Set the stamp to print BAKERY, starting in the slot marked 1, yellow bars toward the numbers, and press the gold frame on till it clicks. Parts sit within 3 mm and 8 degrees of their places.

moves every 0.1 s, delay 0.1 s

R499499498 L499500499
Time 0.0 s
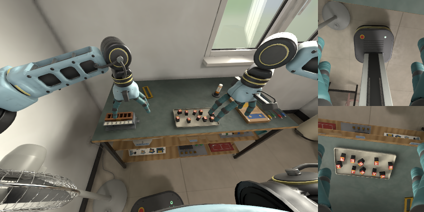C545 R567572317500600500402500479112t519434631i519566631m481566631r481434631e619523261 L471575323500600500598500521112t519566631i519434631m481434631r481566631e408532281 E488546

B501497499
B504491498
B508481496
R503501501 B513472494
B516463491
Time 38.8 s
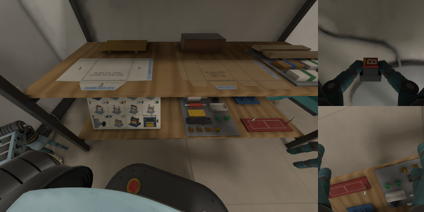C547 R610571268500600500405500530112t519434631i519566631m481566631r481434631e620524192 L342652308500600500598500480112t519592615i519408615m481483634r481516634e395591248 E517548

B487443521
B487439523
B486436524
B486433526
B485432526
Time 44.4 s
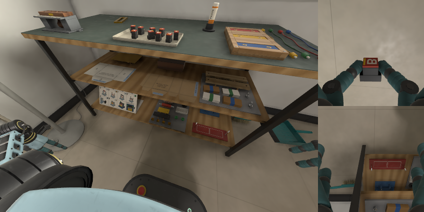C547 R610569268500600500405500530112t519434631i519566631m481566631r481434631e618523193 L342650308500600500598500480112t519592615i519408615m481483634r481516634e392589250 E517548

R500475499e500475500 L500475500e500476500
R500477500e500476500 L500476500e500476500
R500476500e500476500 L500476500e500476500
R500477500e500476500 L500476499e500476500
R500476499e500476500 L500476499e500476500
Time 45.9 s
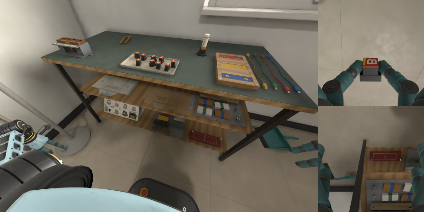C547 R610570268500600500405500530112t519434631i519566631m481566631r481434631e617523193 L342650308500600500598500480112t519592615i519408615m481483634r481516634e392589250 E517548

R500481500e500476500 L501481499e501477501
R500485500e500480500 L501485500e501480501
R500489500e500486500 L500488500e501486501
R500493499e500492499 L500492500e500493500
hold
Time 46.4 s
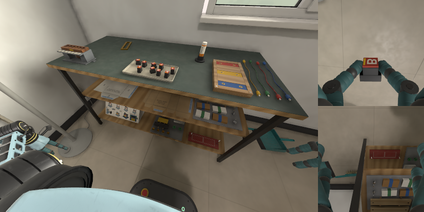C547 R610572268500600500405500530112t519434631i519566631m481566631r481434631e617524193 L342652308500600500598500480112t519592615i519408615m481483634r481516634e392591250 E517548

hold
hold
R501498500 L500498500
R501496500e500497500 L500495500e500496500
R500492499e500492500 L500491500e500492500
R500486499e500486500 L500486499e500486500
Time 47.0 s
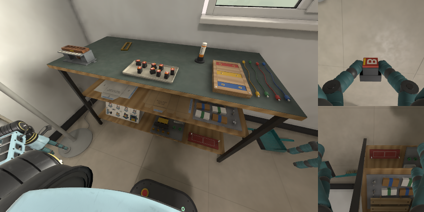C547 R610571268500600500405500530112t519434631i519566631m481566631r481434631e617523193 L342652308500600500598500480112t519592615i519408615m481483634r481516634e392590250 E517548

R500481499e500480500 L500481499e500481500
R500475500e500477500 L500475499e500477500
R500471500e500476501 L500470500e499474499
R500471499e500476501 L500470500e499474499
R501472499e500476500 L500471500e499475499
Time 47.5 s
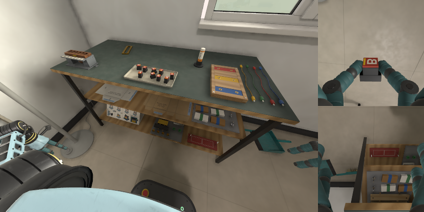C547 R610570268500600500405500530112t519434631i519566631m481566631r481434631e618524193 L342650308500600500598500480112t519592615i519408615m481483634r481516634e392590250 E517548

R501475499e500477500 L500475499e500476500
R500476499e500476500 L500476499e500476500
R500476500e500476500 L501476499e500476500
R500476500e500476500 L501476500e500476500
R501475499e500476500 L500475500e500476500
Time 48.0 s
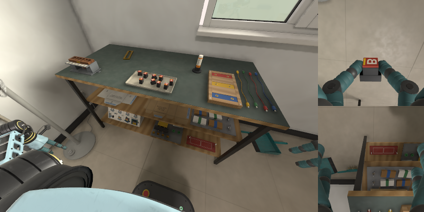C547 R610569268500600500405500530112t519434631i519566631m481566631r481434631e618523193 L342650308500600500598500480112t519592615i519408615m481483634r481516634e392589250 E517548

R501476499e500476500 L500475500e500476500
R500477499e500476500 L500476499e500476500
R500476499e500476500 L500475499e500476500
R500476499e500476500 L500476499e500476500
R500476499e500476500 L500476500e500476500
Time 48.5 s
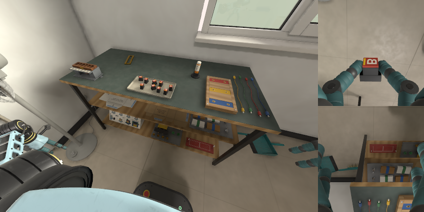C547 R610569268500600500405500530112t519434631i519566631m481566631r481434631e618524193 L342650308500600500598500480112t519592615i519408615m481483634r481516634e392590250 E517548

R500476500e500476500 L500476500e500476500
R500477500e500476500 L500476500e500476500
R501477499e500476500 L501476500e500476500
R501477499e500476500 L501476499e501476500
R501474499e500475500 L500474499e500475500
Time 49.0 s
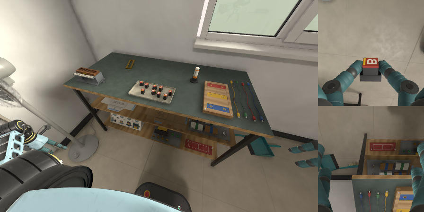C547 R610570268500600500405500530112t519434631i519566631m481566631r481434631e618523193 L342650308500600500598500480112t519592615i519408615m481483634r481516634e392589250 E517548

R500474499e500475500 L500473499e500475500
R500474499e500475500 L500474500e500475500
R500475499e500475500 L500475500e500475500
R500477500e500475500 L500476500e500476500
R500480500e500476500 L500479499e501477501
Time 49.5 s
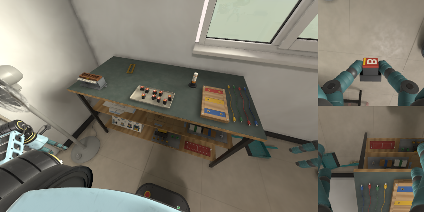C547 R610569268500600500405500530112t519434631i519566631m481566631r481434631e617523193 L342650308500600500598500480112t519592615i519408615m481483634r481516634e392589250 E517548

R500484499e500478499 L500483499e501479501
R501489499e500485499 L501489499e501485501
hold
hold
hold
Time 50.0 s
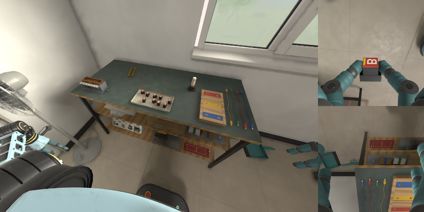C547 R610571268500600500405500530112t519434631i519566631m481566631r481434631e618524193 L342652308500600500598500480112t519592615i519408615m481483634r481516634e392591250 E517548

L503494502501499500500
L508487505503498500500
L519472512506495499500
L531458520510491499500e510510489
L544446528514488498500e513513489
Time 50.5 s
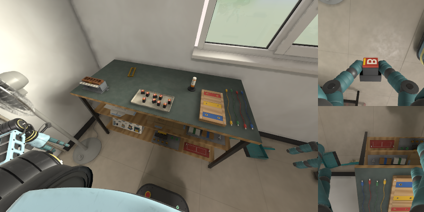C547 R610571268500600500405500530112t519434631i519566631m481566631r481434631e618524193 L350641313500600509599501488112t519592615i519408615m481483634r481516634e394592247 E517548

L552441533517486498500e511510488
L557439535518485499500
L559441535519484499500e506505494
L560450536519484500500e508507499
L561462536519484501500
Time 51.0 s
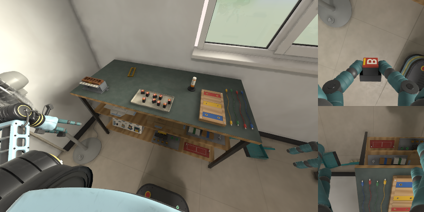C547 R610571268500600500405500530112t519434631i519566631m481566631r481434631e617524193 L376616330494593536599502513112t519592615i519408615m481483634r481516634e398596243 E517548

L561476536519485502500
L561487536519485502500
L561494536519485503500
L560497536519485504500e502503511
L555497532517486505500e483488516
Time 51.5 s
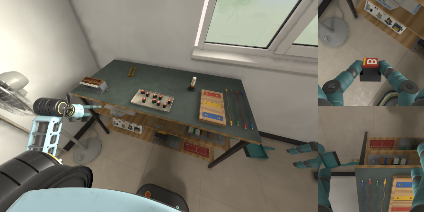C547 R610571268500600500405500530112t519434631i519566631m481566631r481434631e617524193 L399611345479581555594501535112t519592615i519408615m481483634r481516634e404602247 E517548

L548498528515488505500e453457527
L543499524513491504500e437425546
L534501518510493503500e446418554
L526502513507495502500e470433553
L520501510505496502500e489454545
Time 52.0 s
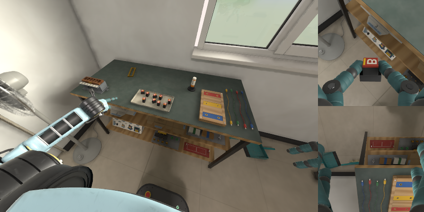C547 R610571268500600500405500530112t519434631i519566631m481566631r481434631e617524192 L418611356464568564587500549112t519592615i519408615m481483634r481516634e384575266 E517548

L518500510504496502500e499469540
L517499510504496502500e505476538
L516499509504496502500e508479536
L515499509504496502500e510481534
L516500509504496503500e514483535
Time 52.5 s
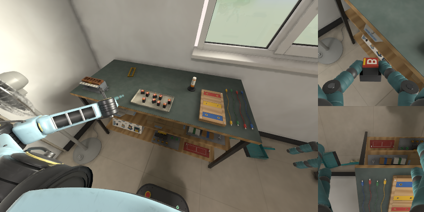C547 R610571268500600500405500530112t519434631i519566631m481566631r481434631e617524192 L426611360457562566584500555112t519592615i519408615m481483634r481516634e386565283 E517548

L517499510504495503500e518487535
L519498511505495504500e521490535
L520498512505495504500e523496532
L521499512505496504500e525498530
L521499512505496504500e526501527
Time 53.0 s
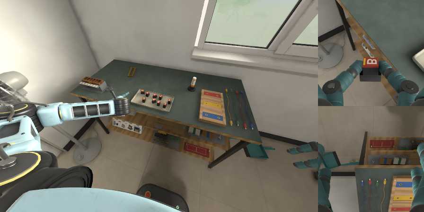C547 R610571268500600500405500530112t519434631i519566631m481566631r481434631e617524192 L435611366447553566579500562112t519592615i519408615m481483634r481516634e395561298 E517548

L530499517507493505500e540504535
L544500525509489508500e564506545
L553500530511487510500e580504546
L552499529511488511500e583500537
L541498521509491508500e567498523
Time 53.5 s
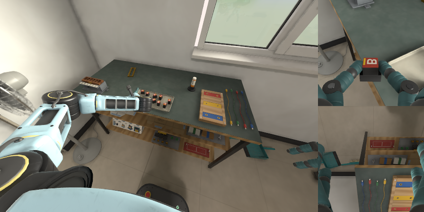C547 R610571268500600500405500530112t519434631i519566631m481566631r481434631e617524192 L451611377432537563568501573112t519592615i519408615m481483634r481516634e423563315 E517548

L525498512505495505500e544497512
L512499505502497502500e524498505
hold
hold
hold
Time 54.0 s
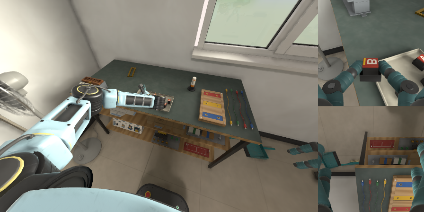C547 R610571268500600500405500530112t519434631i519566631m481566631r481434631e617524192 L458610380426531560564500577112t519592615i519408615m481483634r481516634e435562319 E517548

L499500499500501500500
hold
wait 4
L498500499
hold
hold
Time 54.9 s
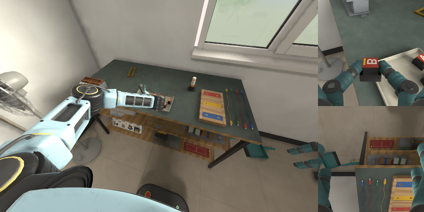C547 R610571268500600500405500530112t519434631i519566631m481566631r481434631e617524192 L458610380427531561564500577112t519592615i519408615m481483634r481516634e434562319 E517548

hold
B501501500
B504505500
B511512500
R497499501 B519520500
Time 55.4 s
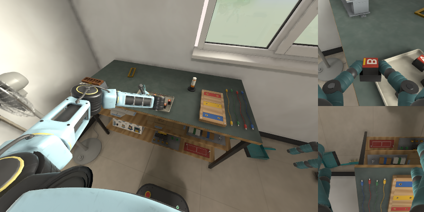C547 R609571268500600500405499530112t519434631i519566631m481566631r481434631e616524194 L458610381427530561564500577112t519592615i519408615m481483634r481516634e433562320 E517548

B526527500
B532533500
B537539500
B541543500
B544546500
